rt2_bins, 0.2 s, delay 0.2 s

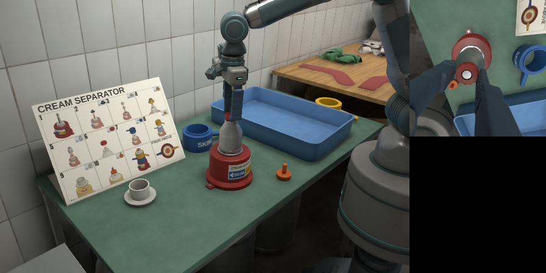R 494 296 224, 1 0 -100, 76 -65 1, 39. Base. Camera 36 1102 637, 50 -73 -47, -83 -56 0

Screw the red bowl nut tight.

0 128 128 128 128 128 129 114 128 128 128
